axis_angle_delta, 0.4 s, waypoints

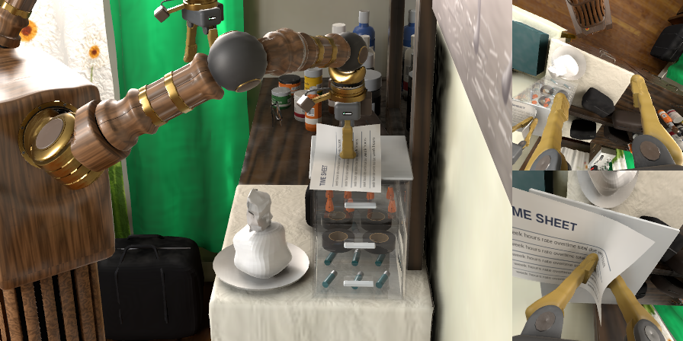R 569 -319 542, 8 8 -99, 63 77 11, 1. L 430 -13 671, 0 1 -100, 0 100 1, 100. Camera -400 -1506 1223, 49 76 -43, 84 -55 -3

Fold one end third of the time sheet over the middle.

right position: 0.6 -0.6 -0.1; rotation: 0.67 -0.67 -0.33 37.3; gripper: 0.5
left position: -0.1 -0.1 0.0; rotation: -0.26 -0.96 -0.03 0.1
